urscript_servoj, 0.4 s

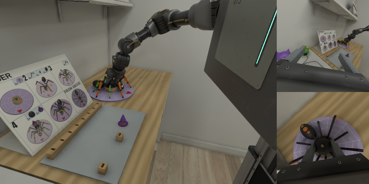R joints 76 64 -110 86 -42 -36 -27, 547 -608 71, 40 -41 -82, -72 -69 0, 51. L joints 17 49 0 107 -54 18 -129, 545 293 306, 51 -85 -15, -86 -51 -4, 110. Torso joints 835. Base. Camera 316 361 485, 5 -90 -44, -100 -8 5
servoj([1.3321, 1.1096, -1.9235, 1.4935, -0.7274, -0.6233, -0.4782]) # right
rq_move(137) # right
servoj([0.2893, 0.8627, -0.0011, 1.8607, -0.9383, 0.3119, -2.2498]) # left
rq_move(0) # left
set_torso([0.835])
set_base([0.000, 0.000, 0.0000])

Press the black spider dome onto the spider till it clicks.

servoj([1.3374, 1.1116, -1.9207, 1.4965, -0.7353, -0.6229, -0.4773]) # right
rq_move(102) # right
servoj([0.2887, 0.8625, -0.0014, 1.8601, -0.9380, 0.3122, -2.2509]) # left
set_base([0.000, 0.000, -0.0005])
